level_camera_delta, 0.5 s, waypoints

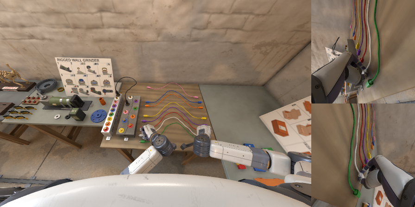R 319 641 248, 64 77 1, 0 -2 100, 4, tips 15 32 124, 16 58 125, 7 44 69, -10 40 61, -21 40 55. L -77 641 251, -64 77 2, -1 2 -100, 2, tips 15 -35 124, 16 -59 125, 6 -44 70, -10 -40 61, -21 -39 55. Base. Head 0 52. Camera 655, 0 78 62, 100 0 0

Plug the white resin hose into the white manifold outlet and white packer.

R500486501500500502496t501509498i501492498m500501496r500502496l500501498 L501480504514501498499t502482493i503517493m500500494r500499495l500499497 B500500500 E499500
